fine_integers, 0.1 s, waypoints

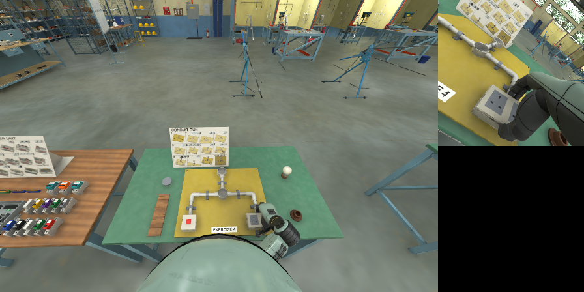R 392 -230 46, 0 1 -100, 100 2 0, 69, tips 19 12 148, 31 100 150, 8 101 150, -13 52 67. Base. Head 0 45. Camera 111 0 891, 71 0 -71, 0 -100 0
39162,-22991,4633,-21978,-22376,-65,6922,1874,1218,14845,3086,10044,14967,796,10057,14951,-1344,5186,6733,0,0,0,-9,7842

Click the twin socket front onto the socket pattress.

39086,-22944,3547,-21798,-22524,-153,5478,2057,3638,14571,2941,8832,14907,822,8821,14780,-1340,5099,6728,-81,0,1,9,7884
